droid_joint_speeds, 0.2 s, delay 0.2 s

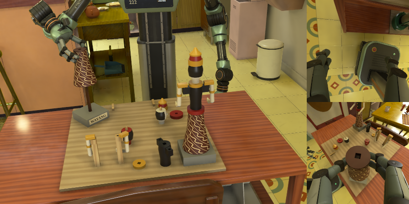R joints 20 37 109 78 -88 52, 539 -232 1115, 35 67 -65, 89 -46 0, 44, tips 0 -31 145, 12 30 147, -12 32 146. L joints -40 17 72 56 -20 62, 107 338 579, 29 -13 -95, 16 -97 19, 126, tips 0 75 145, 12 -74 147, -12 -74 147. Torso joints 785. Base. Camera 1803 202 1571, -88 -11 -46, -9 99 -6

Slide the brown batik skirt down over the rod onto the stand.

[-0.29, -0.20, -0.26, -0.17, 0.24, -0.46, 0.77, 0.000, 0.000, 0.000, 0.000, 0.000, 0.000, 0.000, 0.000, 0.000, 0.00, 0.00, 0.00, 0.00, 0.00, 0.00, 0.00, 0.000, 0.000, 0.000, 0.000, 0.000, 0.000, 0.000, 0.000, 0.000, 0.000, 0.000, 0.000, 0.00]
